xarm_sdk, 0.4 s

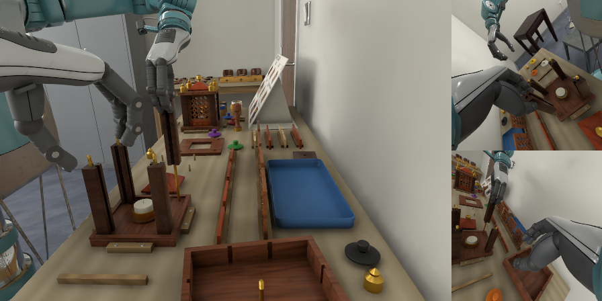R 423 -206 1058, 2 36 -93, 74 62 26, 47, tips 15 16 124, 24 78 126, 6 78 126. L 429 60 1049, 1 0 -100, 3 100 0, 19, tips 16 -29 124, 24 -63 125, 7 -63 125. Base. Camera 590 -494 1153, -9 94 -34, 100 8 -5
right.set_servo_cartesian([422.7, -206.0, 1058.1, 164.6, -14.5, 134.1])
right.set_gripper_position(414)
right.move_thumb(14.9, 16.2, 124.1)
right.move_index(24.0, 78.0, 125.6)
right.move_middle(6.3, 78.0, 125.6)
left.set_servo_cartesian([428.7, 59.8, 1048.9, -179.9, 0.4, 178.4])
left.set_gripper_position(169)
left.move_thumb(15.9, -29.0, 124.1)
left.move_index(23.8, -63.4, 125.1)
left.move_middle(6.7, -62.9, 125.0)
base.move(0.0, 0.0, 0.0)

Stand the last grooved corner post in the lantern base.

right.set_servo_cartesian([422.5, -205.9, 1058.6, 164.5, -14.5, 134.1])
right.set_gripper_position(419)
right.move_thumb(15.0, 15.9, 124.1)
right.move_index(24.0, 78.5, 125.5)
right.move_middle(6.3, 78.5, 125.6)
left.set_servo_cartesian([428.3, 59.3, 979.4, -179.8, 0.5, 178.4])
left.set_gripper_position(33)
left.move_thumb(17.3, -43.1, 120.1)
left.move_index(22.7, -56.1, 123.0)
left.move_middle(5.7, -55.1, 121.9)
base.move(-0.1, 0.2, 0.0)
